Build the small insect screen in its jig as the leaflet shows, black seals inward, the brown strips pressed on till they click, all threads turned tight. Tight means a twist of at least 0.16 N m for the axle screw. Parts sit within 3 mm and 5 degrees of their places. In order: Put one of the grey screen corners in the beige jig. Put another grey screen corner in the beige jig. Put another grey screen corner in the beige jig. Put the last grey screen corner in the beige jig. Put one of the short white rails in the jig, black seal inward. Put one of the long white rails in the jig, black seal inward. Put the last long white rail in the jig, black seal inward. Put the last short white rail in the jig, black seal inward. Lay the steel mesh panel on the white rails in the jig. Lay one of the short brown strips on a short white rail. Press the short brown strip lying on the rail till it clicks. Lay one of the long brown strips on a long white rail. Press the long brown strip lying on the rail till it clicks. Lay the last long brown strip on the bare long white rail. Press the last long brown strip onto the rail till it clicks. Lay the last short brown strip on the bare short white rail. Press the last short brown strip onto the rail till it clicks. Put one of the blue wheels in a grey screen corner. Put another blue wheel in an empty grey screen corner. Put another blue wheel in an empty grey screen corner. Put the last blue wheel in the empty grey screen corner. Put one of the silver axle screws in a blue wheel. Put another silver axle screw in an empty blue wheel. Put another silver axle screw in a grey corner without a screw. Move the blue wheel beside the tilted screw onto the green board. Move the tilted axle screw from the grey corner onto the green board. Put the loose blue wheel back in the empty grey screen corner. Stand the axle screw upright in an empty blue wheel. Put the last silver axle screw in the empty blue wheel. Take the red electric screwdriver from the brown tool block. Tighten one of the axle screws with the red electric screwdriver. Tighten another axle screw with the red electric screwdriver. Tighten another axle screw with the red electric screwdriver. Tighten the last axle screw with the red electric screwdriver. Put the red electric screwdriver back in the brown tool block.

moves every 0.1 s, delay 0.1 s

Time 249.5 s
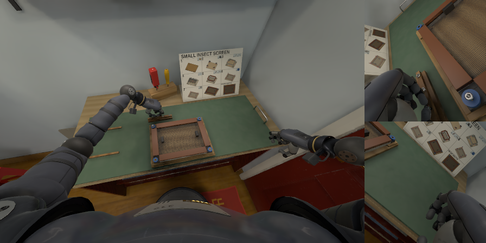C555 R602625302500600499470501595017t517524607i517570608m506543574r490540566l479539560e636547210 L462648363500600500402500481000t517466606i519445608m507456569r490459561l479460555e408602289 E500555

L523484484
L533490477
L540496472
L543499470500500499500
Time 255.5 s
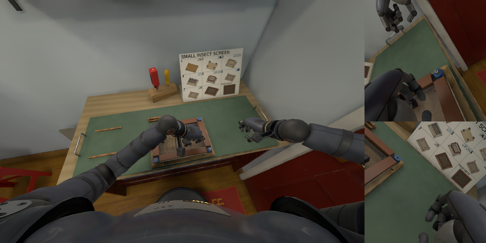C555 R569630323500600500473500596009t517529606i518565607m506543574r490540566l479539560e637556258 L508639313501600500405501468008t517469606i518436608m506456574r490460566l478461559e424625266 E500555

R453506527500501500500e475509562 L446494503500493501500
R451507526500501500500e470509559 L445494501500493500500
R451506526500501500500e466510554 L446494500500493500500
R451506525500502500500e463511549 L447494499499493501500
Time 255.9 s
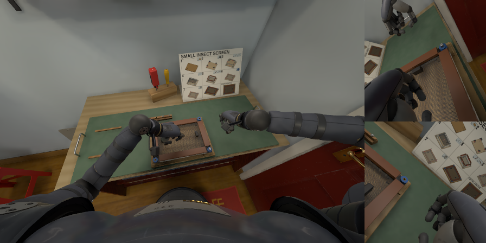C555 R551633334500600499475501597009t517529606i518565607m506543574r490540566l479539560e628559278 L487636314501600501409501459008t517469606i518436608m506456574r490460566l478461559e412623258 E500555

R452506525e460511544 L448493498499493501500
R452507525501501500500e458511539 L448494497500493500500
R451507524501501500500e455511535 L447494496500493500500
R450506523e454512530 L447494495500493500500
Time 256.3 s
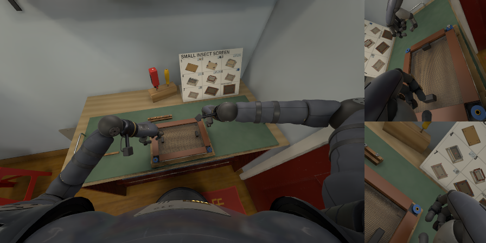C555 R527636346500600499477501597009t517529606i518565607m506543574r490540566l479539560e604565302 L461633313500600500415501448008t517469606i518436608m506456574r490460566l478461559e392614243 E500555

R450506523500501501500e453510526 L448493494500493500500
R451506523501502501500e451509523 L448493493500493501500e479478467
R451507522501502500500e449509519 L448494493500493501500
R451508521e448509515 L449494492499493500500
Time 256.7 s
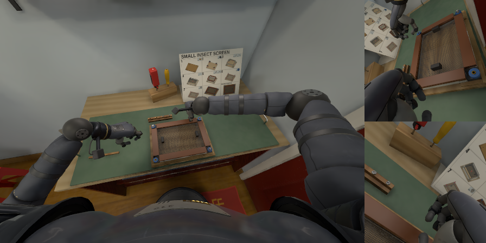C555 R505639357500600500479500598009t517529606i518565607m506543574r490540566l479539560e583569313 L438630310500600501421501439008t517469606i518436608m506456574r490460566l478461559e382604228 E500555

R451508521e449509510 L449493491499493500500
R457512518501501500500e452511505 L448493490500493501500
R469519513 L449494489500493501500
R482519507 L454494489500493501500
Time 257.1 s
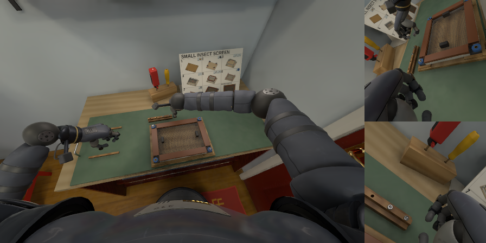C555 R485644365500600499480501598009t517529606i518565607m506543574r490540566l479539560e562574315 L415627306500600501428501431008t517469606i518436608m506456574r490460566l478461559e381599215 E500555

R494510503 L460495489500494501500
L472496492499496500500
R502500501500501501500 L488498496499498500500
hold
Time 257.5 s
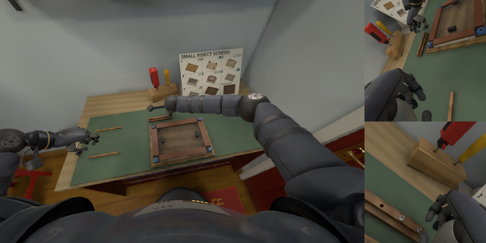C555 R481648366500600500481500598009t517529606i518565607m506543574r490540566l479539560e559576315 L400625302501600500433501425008t517469606i518436608m506456574r490460566l478461559e382599210 E500555

R500500500500500500500
hold
hold
R501499500 L501500500
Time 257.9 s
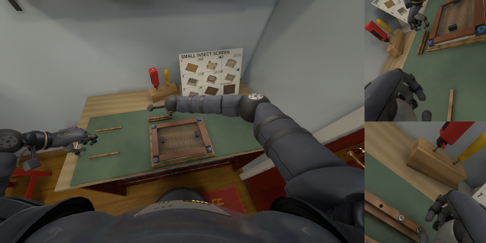C555 R481648366500600500481500598009t517529606i518565607m506543574r490540566l479539560e559576315 L400625302500600500433500425008t517469606i518436608m506456574r490460566l478461559e382599210 E500555

hold
L501500500
R500500500
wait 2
R499505501
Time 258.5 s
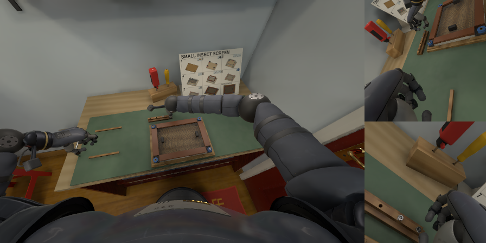C555 R482648366500600500481500598009t517529606i518565607m506543574r490540566l479539560e559576315 L400625302500600500433500425008t517469606i518436608m506456574r490460566l478461559e382599210 E500555

R499511501
R500511501
R500508500
R500504500
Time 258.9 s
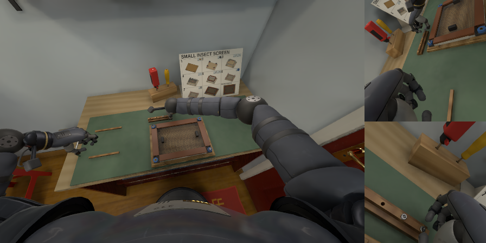C555 R481652367500600500481500598009t517529606i518565607m506543574r490540566l479539560e558578314 L400625302500600500433500425008t517469606i518436608m506456574r490460566l478461559e382599210 E500555

hold
R500500500
hold
Rt500504501i500496501
hold
Rt500504500i500495500
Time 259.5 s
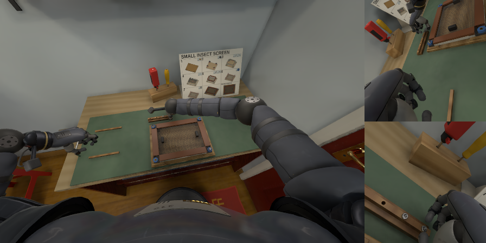C555 R481653367500600500481500598005t517532607i518562608m506543574r490540566l479539560e558579314 L400625302500600500433500425008t517469606i518436608m506456574r490460566l478461559e382599210 E500555

Rt500503500i501494500
Ri501494500
Rt500502500i501495500
Rt500502500i500494500
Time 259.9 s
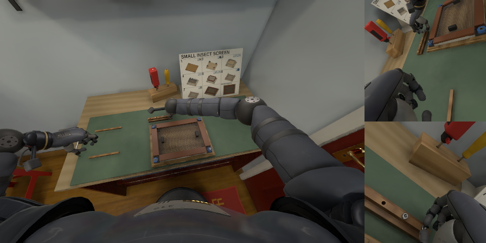C555 R481653367500600500481500598000t517535607i519556609m506543574r490540566l479539560e558579314 L400625302500600500433500425008t517469606i518436608m506456574r490460566l478461559e382599210 E500555

Rt500500499i500498499r500500499l500500499
Ri500498498m500500498r500500497l500500498
Rt501501498m500500497l500500497
R501500500t501503499i501496499m500500497r500500497
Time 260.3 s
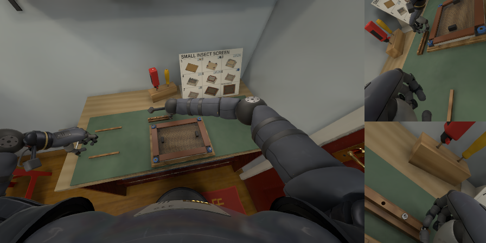C555 R481653367500600500481500598000t517534606i519555608m507543572r490540564l479540558e558578314 L400625302500600500433500425008t517469606i518436608m506456574r490460566l478461559e382599210 E500555

R501496500m500500497r500500497l500500498
R500491500t500503499r500501498l500500498
R502486499i500497498m500500498
R506483499r500501499e509487504
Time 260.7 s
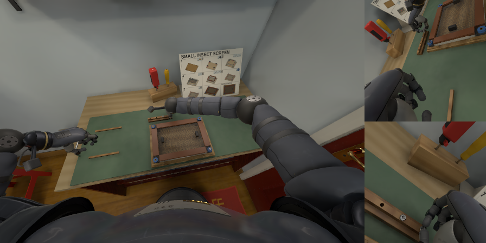C555 R482649367500600500481500598000t518534607i519554609m507544569r490541561l478540556e559577314 L400625302500600500433500425008t517469606i518436608m506456574r490460566l478461559e382599210 E500555

R517482497
R529483495
R543490493
R551496491e549492492
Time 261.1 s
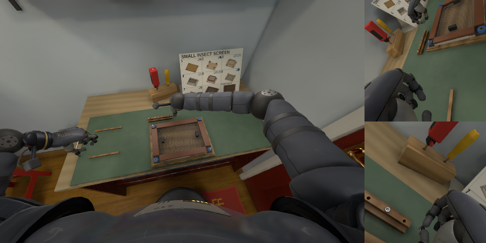C555 R494642365500600500481500598000t518534607i519554609m507544568r490541561l478540555e573572314 L400625302500600500433500425008t517469606i518436608m506456574r490460566l478461559e383599210 E500555

R554500490e550492488
R553500491e547493485
R550500492e545493482
R546501492e538494482
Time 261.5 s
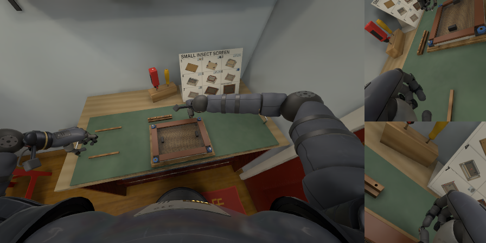C555 R517642361500600500481500598000t518534607i519554609m507544568r490541561l478540555e594569308 L400625302500600500433500425008t517469606i518436608m506456574r490460566l478461559e382599210 E500555

R536505494
R524508496
R511507498
hold
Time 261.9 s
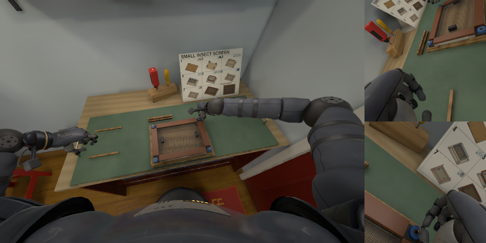C555 R528645359500600500481500598000t518534607i519554609m507544568r490541561l478540555e602568303 L400625302500600500433500425008t517469606i518436608m506456574r490460566l478461559e382599211 E500555

R500500500
hold
hold
R499503498
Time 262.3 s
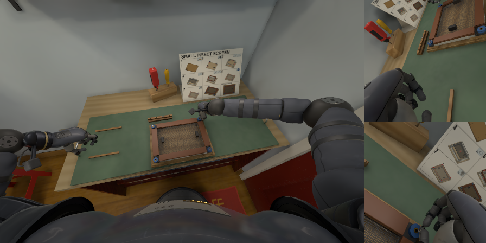C555 R528645359500600500481500598000t518534607i519554609m507544568r490541561l478540555e603569303 L400625302500600500433500425008t517469606i518436608m506456574r490460566l478461559e382599210 E500555

R497505497
R498505498
R499503500
R500502500
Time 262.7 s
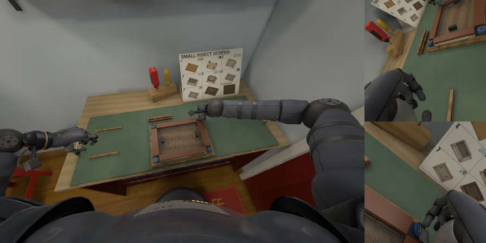C555 R528647358500600500481500598000t518534607i519554609m507544568r490541561l478540555e602570303 L400625302500600500433500425008t517469606i518436608m506456574r490460566l478461559e382599210 E500555

R501502501
R501502501
hold
hold
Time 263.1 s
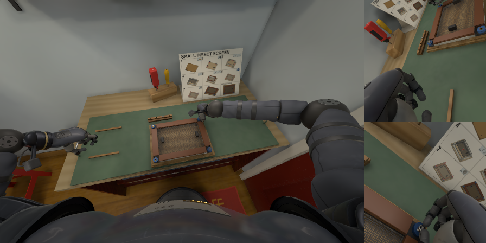C555 R528647358500600500481500598000t517535606i519554608m507544568r490541561l478540555e602570303 L400625302500600500433500425008t517469606i518436608m506456574r490460566l478461559e382599210 E500555

R500501499
R500502499
hold
R500502500
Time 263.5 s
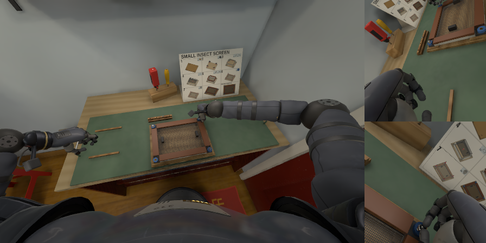C555 R528648358500600500481500598000t518535606i519553608m507543568r490541561l478540555e602570303 L400625302500600500433500425008t517469606i518436608m506456574r490460566l478461559e382599210 E500555

hold
Rt500501500i500498500l501501500
Rt500502501i500499501m500500506r500499505l501499504
Rt500504501
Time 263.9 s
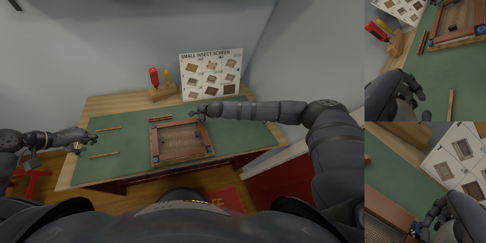C555 R528648358500600500481500598000t518537606i519551608m507543570r490541562l479540556e602571303 L400625302500600500433500425008t517469606i518436608m506456574r490460566l478461559e382599210 E500555

Rt500504501
Rt500501500i500504500l500500501
R500499500500496500500t500491499i499512499
R500497500500489500500t499483500i498519499
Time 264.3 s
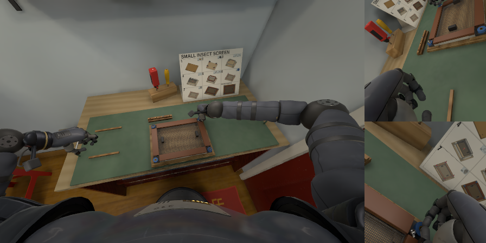C555 R528648358500600500480500598000t518540607i519554608m507543574r490540565l479539559e602571303 L400625302500600500433500425008t517469606i518436608m506456574r490460566l478461559e382599210 E500555

R501497501500486500500
R501498501500486500500t499491501
R500499501500485500500t500497500
R499500501500485500500
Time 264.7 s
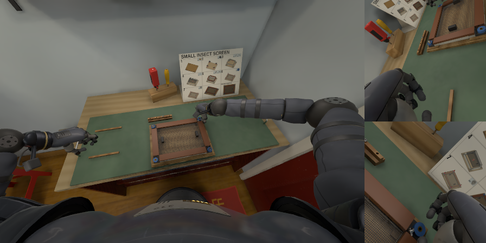C555 R528647358500600500458500591019t517523607i517572608m507543574r490540565l479539559e604567302 L400625302500600500433500425008t517469606i518436608m506456574r490460566l478461559e382599210 E500555

R499500500500485500500e501488502
R500501500500485500500
R500500501500486500500
R500500501500486501500
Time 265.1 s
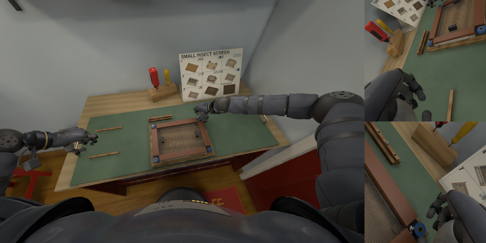C555 R527647359501600500440501580019t517523607i517572608m507543574r490540565l479539559e604563303 L400625302500600500433500425008t517469606i518436608m506456574r490460566l478461559e382599210 E500555

R500500500500485501500
R500500500500485500500
R500500501500486500500
R500500501500486500500e497498502
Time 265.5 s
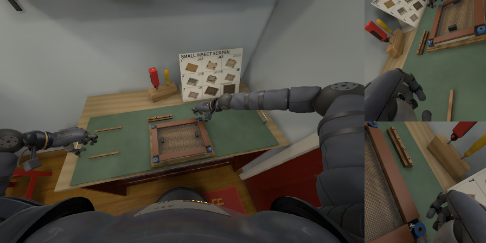C555 R527647359500600500423500563019t517523607i517572608m507543574r490540565l479539559e602556306 L400625302500600500433500425008t517469606i518436608m506456574r490460566l478461559e382599210 E500555

R500502500500490500500
R500506500500495500500
R500508500
R500507500
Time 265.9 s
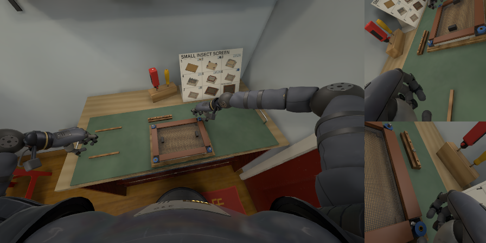C555 R527650359500600500417500555019t517523607i517572608m507543574r490540565l479539559e601559306 L400625302500600500433500425008t517469606i518436608m506456574r490460566l478461559e382599210 E500555

R500506499
R500505499
hold
R500501500
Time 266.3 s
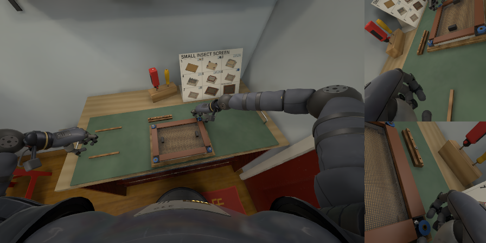C555 R527652359500600500417500555019t517523607i517572608m507543574r490540565l479539559e601561306 L400625302500600500433500425008t517469606i518436608m506456574r490460566l478461559e382599210 E500555

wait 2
Rt500502500i500498500
Rt500505500i500495500
hold
Ri500495500
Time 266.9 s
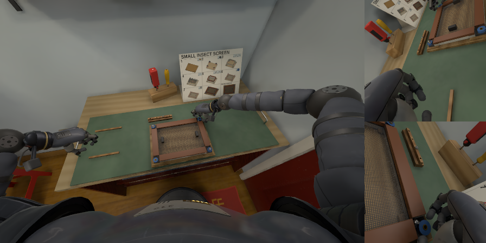C555 R527652359500600500417500555014t517527607i517568608m507543574r490540565l479539559e601561306 L400625302500600500433500425008t517469606i518436608m506456574r490460566l478461559e382599210 E500555

Ri500495500
Ri501495500
Rt501502500i501495500
Rt500500499i500499499
